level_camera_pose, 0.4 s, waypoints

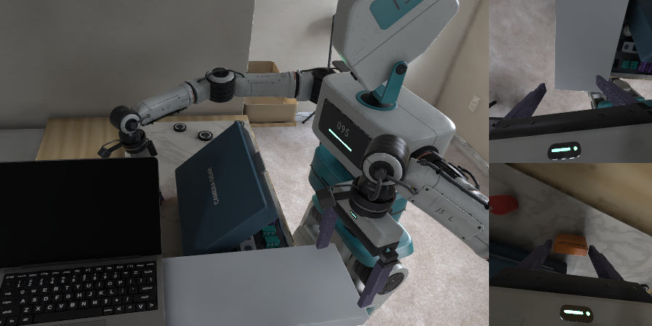R -191 830 931, 23 97 11, -44 0 90, 94. L 245 602 485, 0 100 0, -41 0 91, 128. Base. Camera 1749, 6 61 79, 100 -10 0
R452708483523597511456500590094 L561651371500600500459500591128 B500500500

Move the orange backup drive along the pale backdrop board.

R452708483523597511456500590067
